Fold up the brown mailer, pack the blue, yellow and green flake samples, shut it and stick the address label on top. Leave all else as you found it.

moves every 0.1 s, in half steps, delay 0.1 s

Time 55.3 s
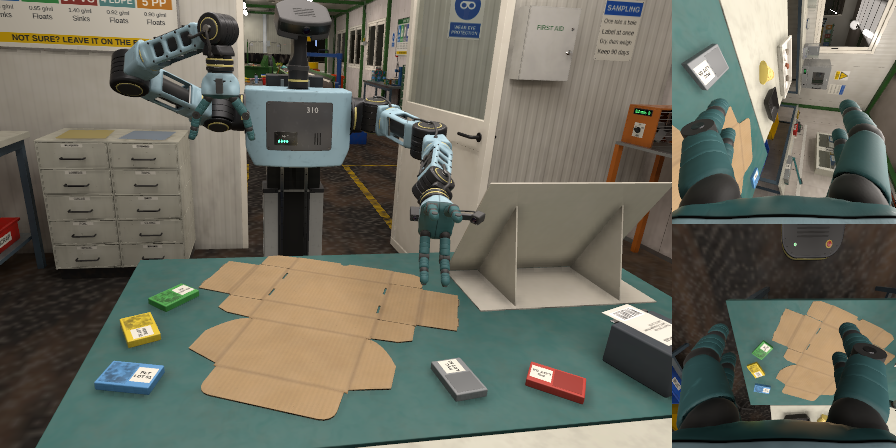C520 R438543521500600500599500516111t519434631i519566631m481566631r481434631e375514556 L549574433489523403498403477111t519566631i519434631m481434631r481566631e564550562

L504552516
hold
hold
hold
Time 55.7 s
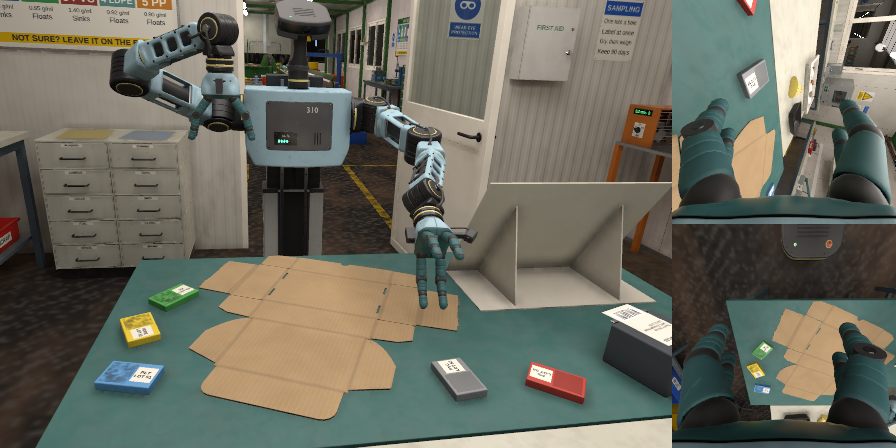C520 R438543521500600500599500516111t519434631i519566631m481566631r481434631e375514556 L551589435502540408501408460111t519566631i519434631m481434631r481566631e561553561

hold
hold
R507528473500504497500t500507500i500493500m500493500r500507500
R516556445499510493500t500512500i500488500m500488500r500512500
R522582420500516489500t500511500i500489500m500489500r500511500
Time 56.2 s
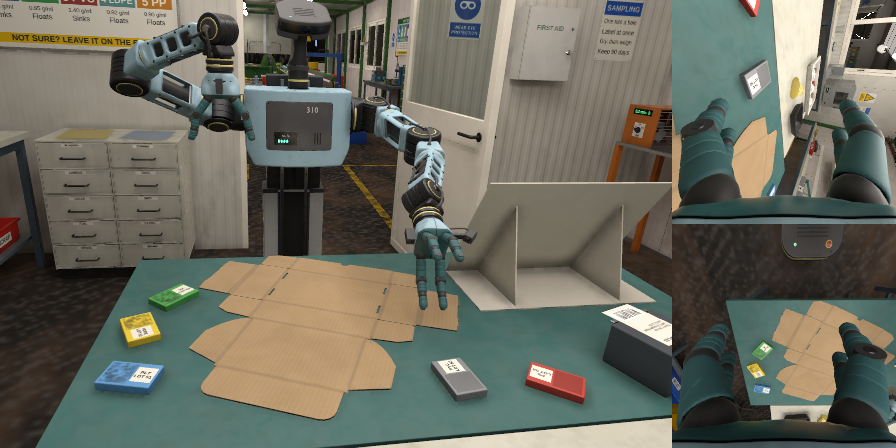C520 R438544521500600500599500516111t519436631i519564631m481564631r481436631e375514556 L551590435502540409501409460111t519566631i519434631m481434631r481566631e561553561

R525592408497520486500t500511500i500489500m500489500r500511500
R525596405499522484500t500511500i500489500m500489500r500511500
R525598405497522483500t500511495i500489497m500489497r500511497e523536469
R525598405497522483500t500511489i500490492m500490492r500510492
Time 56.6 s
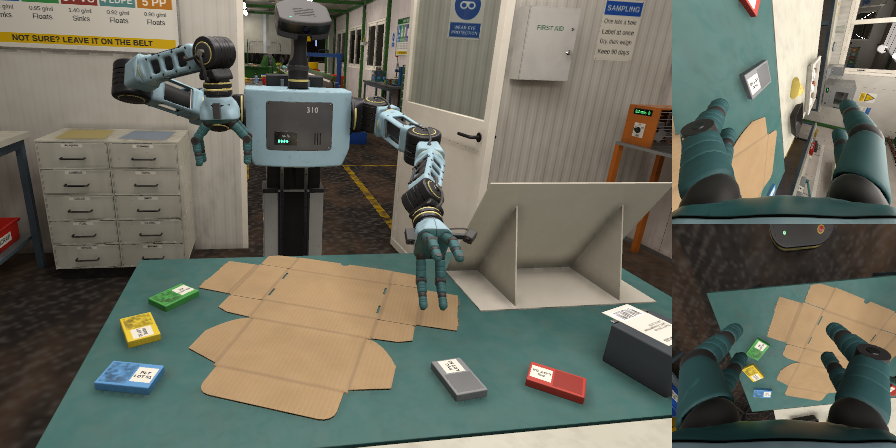C520 R441555509505600501599495508086t519449631i519552632m481552632r481448632e377519551 L551590435502541409501409459111t519566631i519434631m481434631r481566631e561553561

R525598405494522483500t500506491i500491490m500491490r500509490
R525598405494524483500t500504492i500495491m500495491r500505491
R525598405494524483500t500502500i500497500m500497500r500503500
R525596405496524482500t500508498i500488499m500488499r500512499
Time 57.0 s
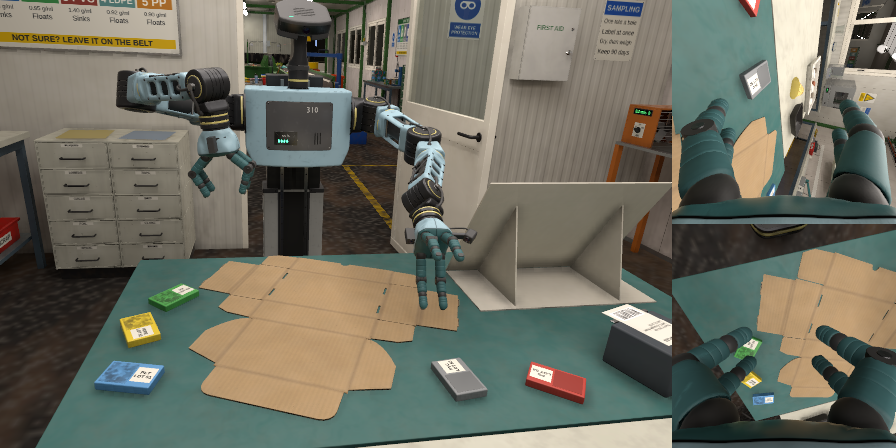C520 R445570495514599499599486497061t519462622i519539624m481539624r481461624e382525546 L551590435502541409501409459111t519566631i519434631m481434631r481566631e561553561

R525596405497524483500t500502499i500496499m500496499r500504499
R525596405497524483500t500506497i500490496m500490496r500510496e561546468
R526598404496522484500t500508497i500487494m500487494r500513494
R526596404496518487500t500497500i500506499m500506499r500494499
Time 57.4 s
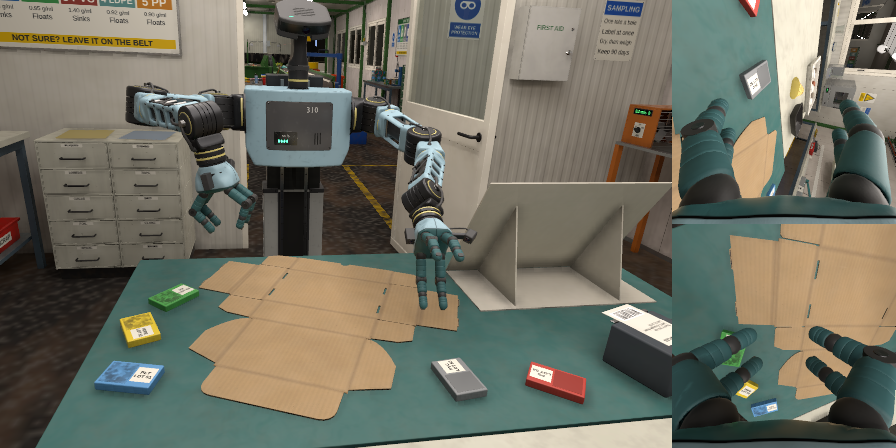C520 R449585480522597497596478485049t519467620i519532622m481532622r481468622e389533541 L551590435502541409501409459111t519566631i519434631m481434631r481566631e561553561

R525592408494512491500t500493501i500509499m500509499r500491499
R519568434i500511500m500511500r500489500
Rt500497500
hold
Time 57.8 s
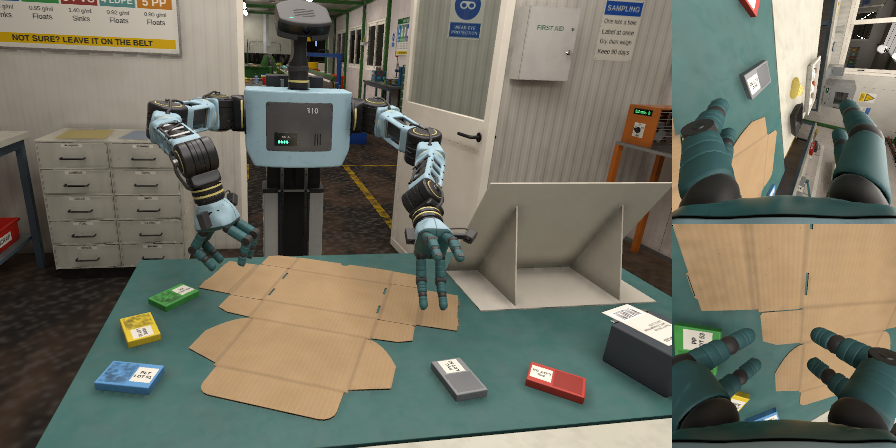C520 R453601464528596495593471477054t519464619i519534619m481534619r481466619e403541536 L551590435502541409501409459111t519566631i519434631m481434631r481566631e562553561

hold
R499500501
hold
hold
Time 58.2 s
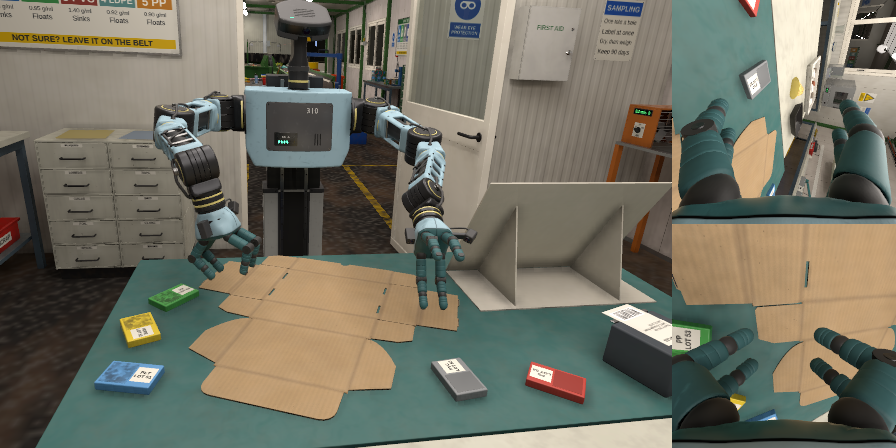C520 R454603462528596493593471476056t519464619i519536619m481536619r481464619e406542535 L551589435502540409501409460111t519566631i519434631m481434631r481566631e562553561

R501526501 L499516504t500495500i500505500m500505500r500495500
R503552500 L499532504
R503572500 L500548503t500495500i500505500m500505500r500495500
R503574500 L500556503t500493502i500511503m500511503r500489503
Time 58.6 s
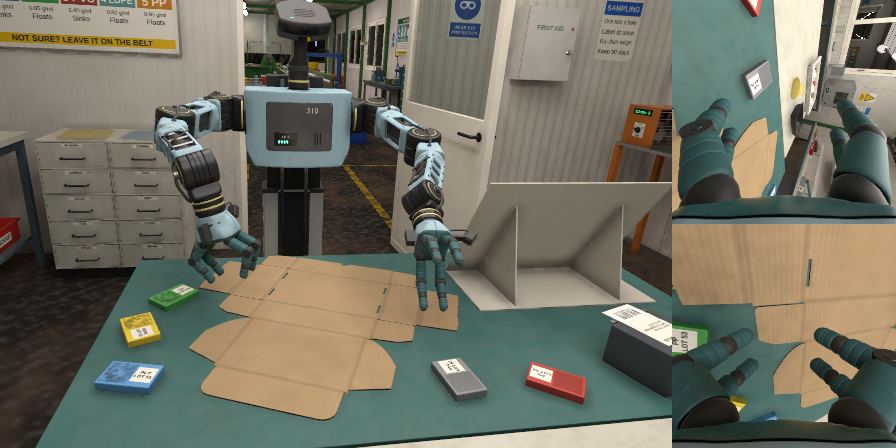C520 R454606461528596493593471476056t519464619i519536619m481536619r481464619e407544535 L551591435502540409501409460108t519562631i519437631m481437631r481562631e561554561

R506564503 L500554503t500499500i500501500m500501500r500499500
R507550507 L499552507501498499500
R506530509 L496544510
R503514509 L496540516
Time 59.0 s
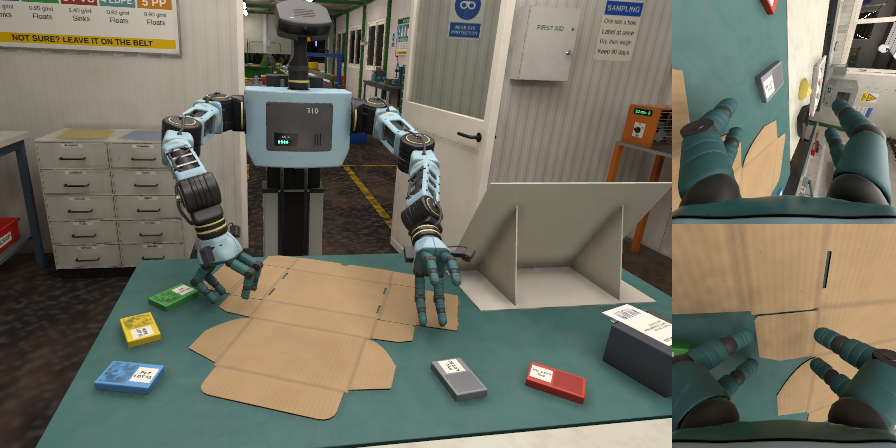C520 R455615461528596493593471476056t519464619i519536619m481536619r481464619e410549535 L551599435502541409501409459099t519558632i519443632m481443632r481557632e556558560

R504506518 L496528530503498500500
R507506530500498500500 L498516544508498500500t500499500
R505506537500492500500t500498501r500498501e466492505 L500510559518498502500t500494501i500509502m500508502r500491502
R500504540501488499500 L501510572530496502500t500485502i500520502m500520502r500477503
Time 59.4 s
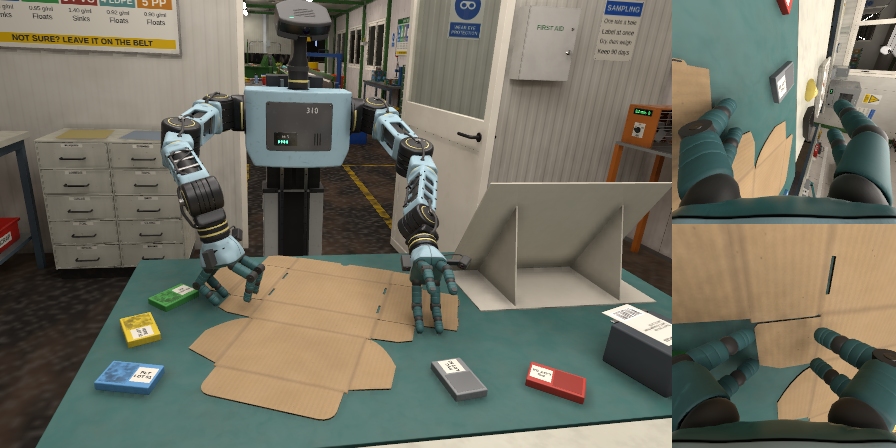C520 R455618463528596493593471477055t519465618i519536619m481536619r481465618e409550535 L551605438503542409501409458100t519560631i519443632m481443632r481560631e558561561

R493504538500484497500t500497501 L501512578535496502500t500474501i500537499m500537499r500460500
R490504538501484496500 L498512583541496502500t500473499i500540495m500540495r500459495
R488504540501482496500t500496501r500497501 L497512585542496503500t500484498i500524495m500524495r500475495
R488504540501482496500 L495512586544496502500t500515498i500475498m500476498r500524498
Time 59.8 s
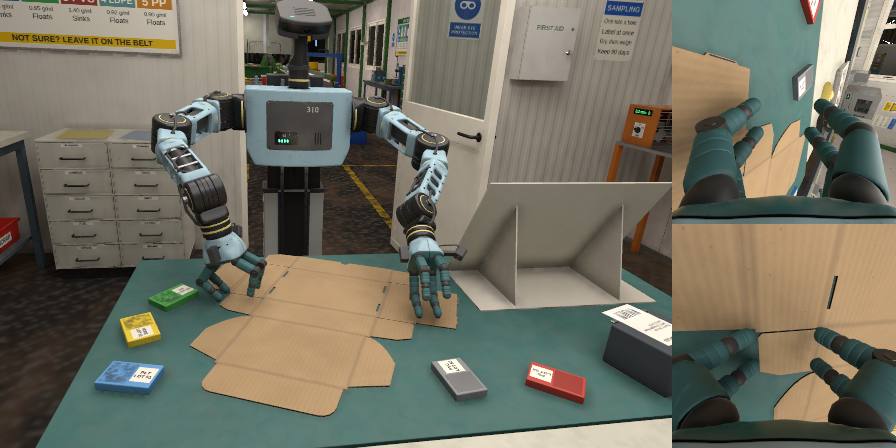C520 R455618468528596494594471483055t519465618i519536619m481536619r481465618e402548536 L551607448505555417503417445044t519535633i519474633m481474633r481526633e569557566

R488504537500482494500r500496501 L495514586545496503500t500522499i500466500m500466500r500534500
R488504537500482494500t500496501 L495514586544494505500t500516499i500472500m500472500r500528500
R490502535500482492500r500496501 L494514588544494505500
R490502535500482492500t500496501r500496501 L494516588544494505500t500499500i500495499m500495499r500502499
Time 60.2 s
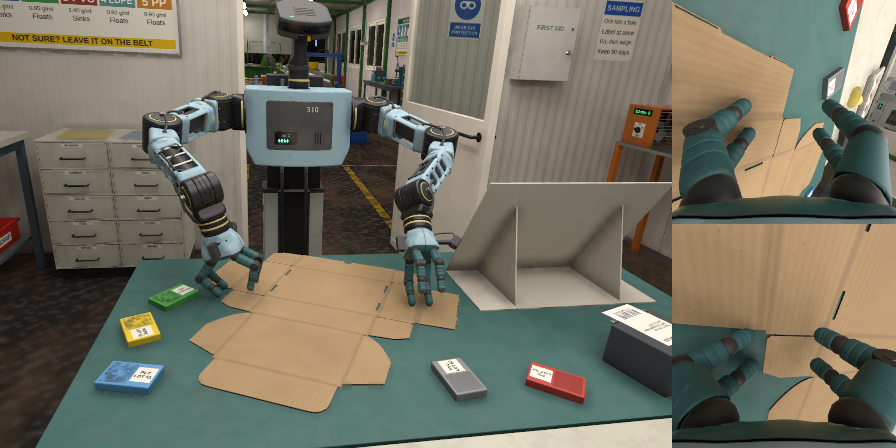C520 R454617472530595497595470491055t519465618i519536619m481536619r481465619e397548538 L551609459506570429505429430073t519547631i519458632m481458632r481543632e575553569

R490502535500482489500t500496501 L492520589544496505500i500494499m500494499
R493502535501482487500t500496502r500496501 L492522589544496505500i500497499m500497499
R491502537502482484500 L492524592544496505500t500496500i500502500m500502500r500494500
R493502535503482483500 L491524590544494505500t500491500i500511499m500510499r500487501
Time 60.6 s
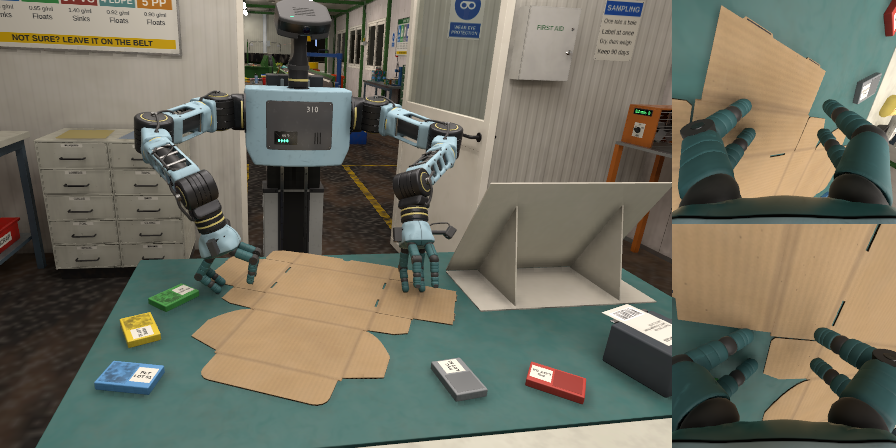C520 R453617478535594500594465501057t519463619i519536619m481536619r481463619e391548540 L550611474506585448510448415073t519548631i519458631m481459631r481548631e578550572

R493502535504482479500t500496501 L491526590544494505500t500484499i500520497m500519497r500477499
R493500535504482476500e467512518 L491524588542494506500t500484499i500518495m500517495r500477498
R494502531503486477500r500498501 L491518573535496504500t500504498i500485499m500485499r500506498
R494502523503490483500 L493506555527498504500i500475500m500475500
